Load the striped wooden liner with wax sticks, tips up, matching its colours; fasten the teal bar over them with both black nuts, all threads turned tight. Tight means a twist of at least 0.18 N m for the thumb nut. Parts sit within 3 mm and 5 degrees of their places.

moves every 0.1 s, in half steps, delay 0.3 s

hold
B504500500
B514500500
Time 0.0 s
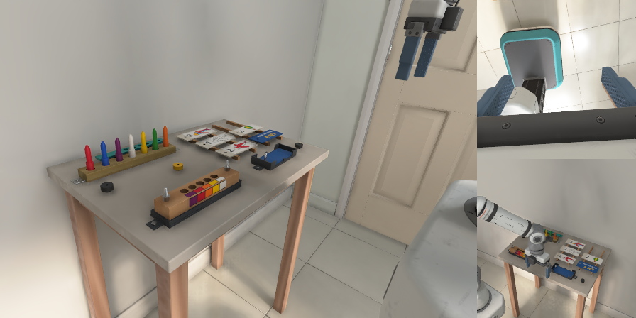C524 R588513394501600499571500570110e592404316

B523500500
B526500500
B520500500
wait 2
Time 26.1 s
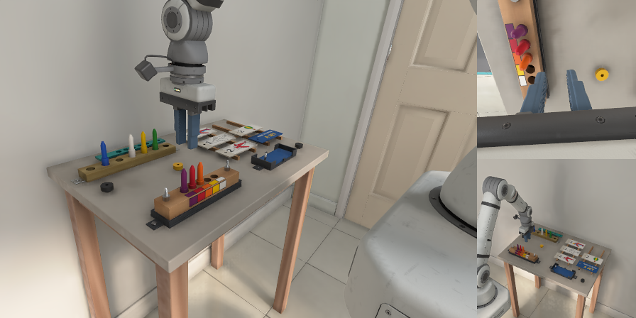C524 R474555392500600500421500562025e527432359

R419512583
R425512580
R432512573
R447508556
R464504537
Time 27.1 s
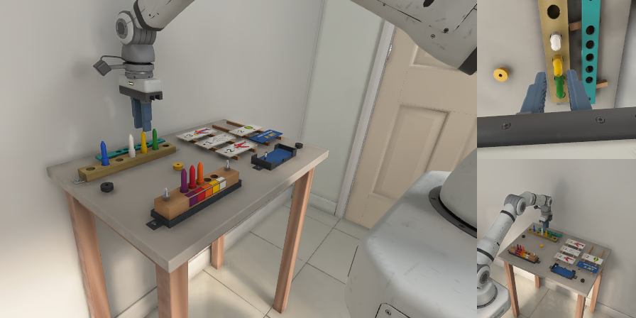C524 R443560425500600500421500562025e512463375

R500524500
R500540500
R500548502
R500544502
R500534500
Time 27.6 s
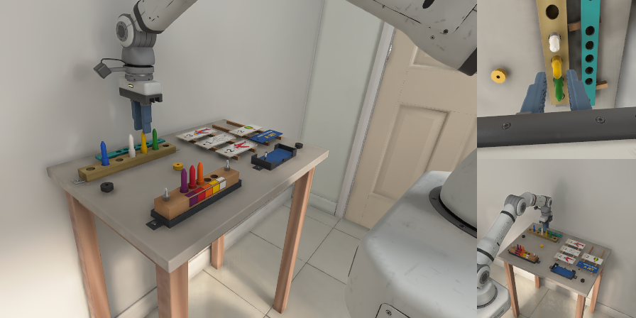C524 R443563425500600500421500562025e511465375

R500516500
hold
R500500500
R500500498500500500484
hold
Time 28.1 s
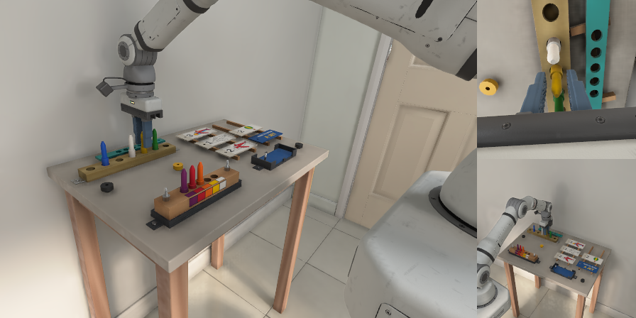C524 R443572425500600500421500562025e509469377

hold
hold
hold
hold
R502496500
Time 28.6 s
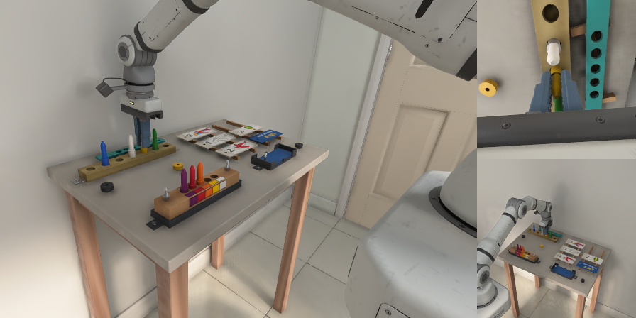C524 R443572425500600500421500562011e509469376

R502484500
R502468500
R507442495
R518426485
R542436462
R566462439
R582486426
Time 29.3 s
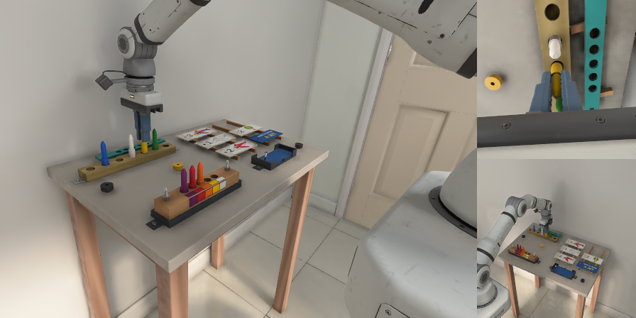C524 R444564424500600500421500562011e512461374

R586496424
R586502424
R586502422
R586504422
R584506424
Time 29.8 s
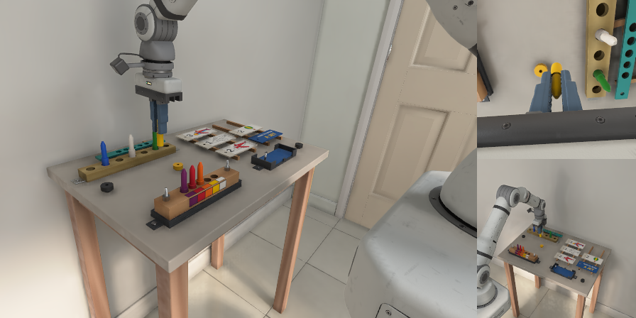C524 R462557408500600501421499562011e523439365

R581512431
R574516438
R554516452
R535512467
R516506485
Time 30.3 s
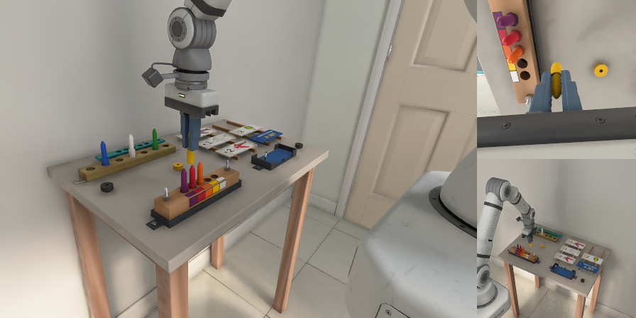C524 R483559389500600501421499562011e532427356

hold
R500498500
hold
hold
R500508500
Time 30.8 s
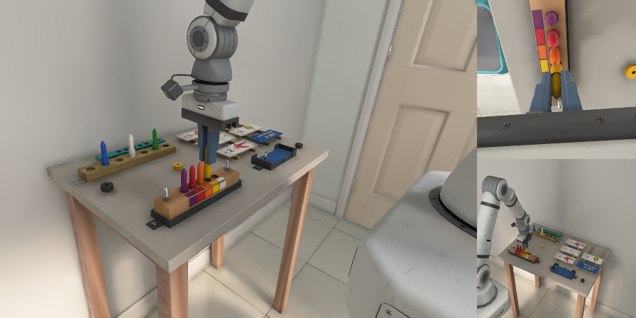C524 R489561383500600500421500562011e533426355

R502520500
R502530500
R500534500
R500532500
R500526500
R500514500
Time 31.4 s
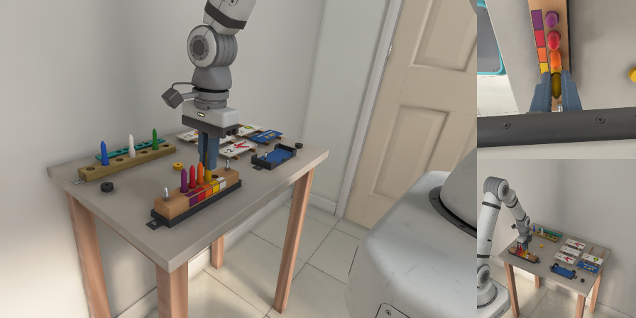C524 R489566383500600500421500562011e531428357

hold
hold
R500500500500500500514
hold
hold
hold
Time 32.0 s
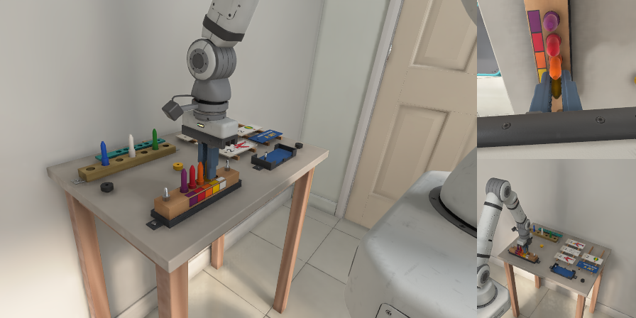C524 R489570383500600500421500562011e529431358

hold
hold
R500498500
R500484500
R500466500
R496440503
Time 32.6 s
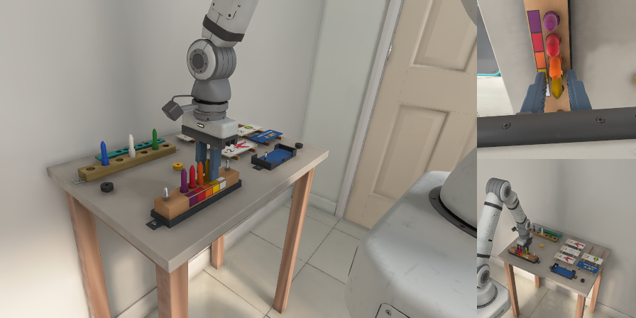C524 R489570383500600500421500562025e529431358

R487424508
R458436528
R429464545
R409494559
R404508564
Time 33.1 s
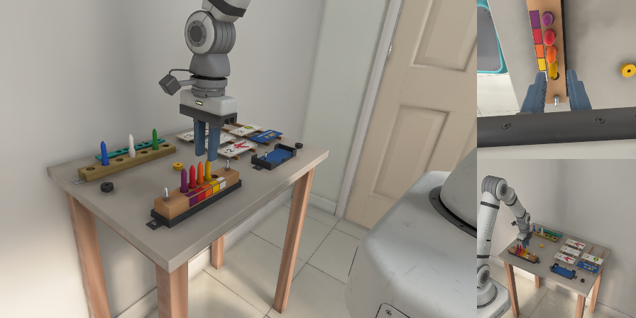C524 R486556386500600500421500562025e535425354

R404512564
R402514564
R402514564
R404514564
R407512561
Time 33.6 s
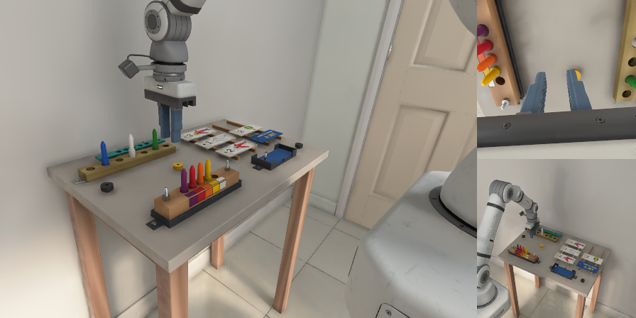C524 R462557402501600500421501562025e522439363

R416510556
R436508542
R458504528
R478502512
R492500503
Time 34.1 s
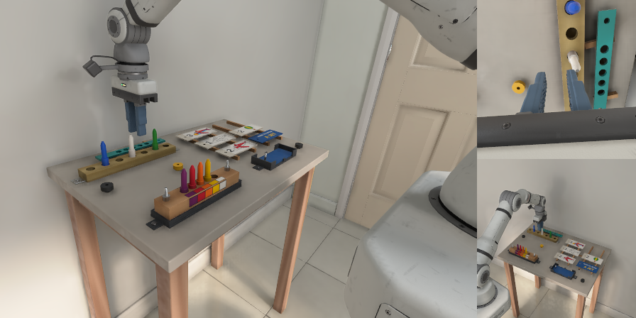C524 R441560416501600500421501562025e510460370

hold
hold
hold
R500510500
R500524500
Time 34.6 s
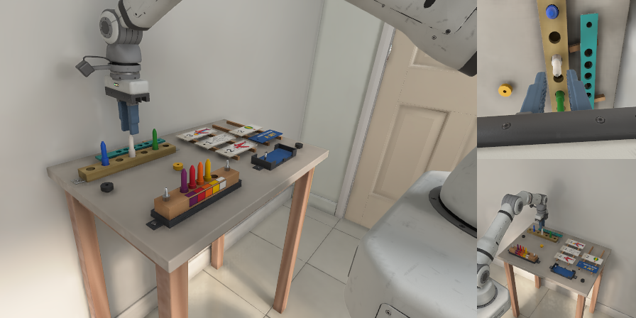C524 R438560418500600500422500562025e509464371

R500540500
R498548500
R500544500
R500534500
R500516500
hold
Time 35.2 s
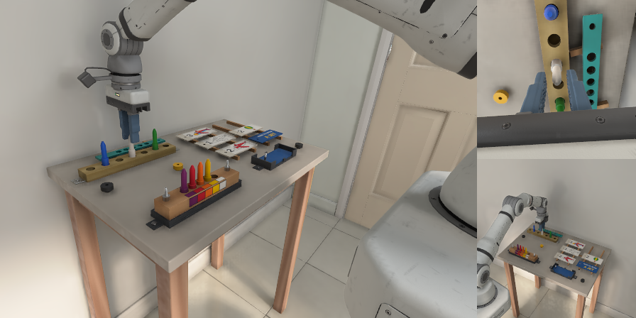C524 R438568418500600500422500562025e507469372

hold
R500498500500500500484
hold
hold
hold
